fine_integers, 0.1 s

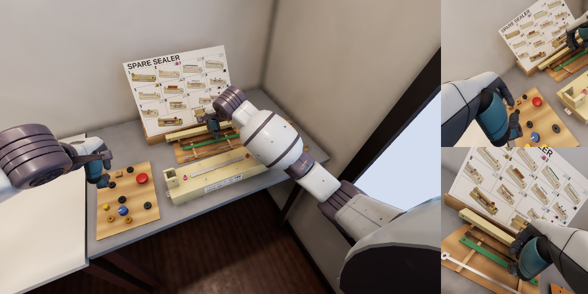R 729 -260 894, 0 -1 -100, 100 -10 0, 16, tips 21 40 153, 34 76 154, 9 76 154. L 579 130 1016, -1 0 -100, -100 9 1, 8, tips 24 -38 133, 26 -79 135, 9 -54 93. Base. Head -24 48. Camera 153 -31 1497, 61 -27 -75, -41 -91 0
72911,-26037,89445,23214,21078,-190,1600,2146,3974,15331,3354,7632,15440,908,7596,15434,57939,13000,101578,21076,-23165,-65,827,2404,-3776,13292,2609,-7866,13527,889,-5421,9294,0,0,0,-4188,8455

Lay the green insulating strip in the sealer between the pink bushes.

72986,-25853,89156,23120,21179,-188,1568,2147,3961,15334,3355,7573,15448,871,7595,15419,57765,13114,101631,21032,-23189,-159,827,2422,-3716,13341,2613,-7912,13521,889,-5433,9230,-4,1,1,-4186,8455
